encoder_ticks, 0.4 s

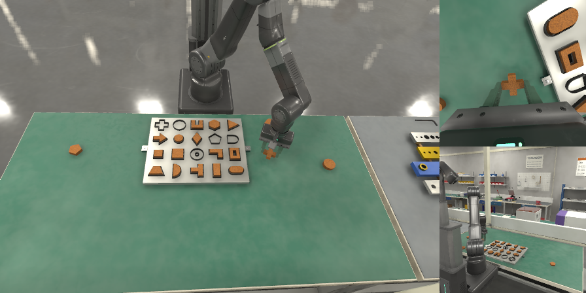R joints -40 37 96 0 48 63, 446 239 53, 0 0 -100, -39 -92 0, 47. Torso joints 422. Base. Camera 1004 -47 853, -59 9 -80, 6 100 7
1595,2464,3139,2052,2590,2760,47,422,0,0,2048

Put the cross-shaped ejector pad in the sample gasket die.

1679,2368,3265,2053,2559,2622,37,421,0,0,2048
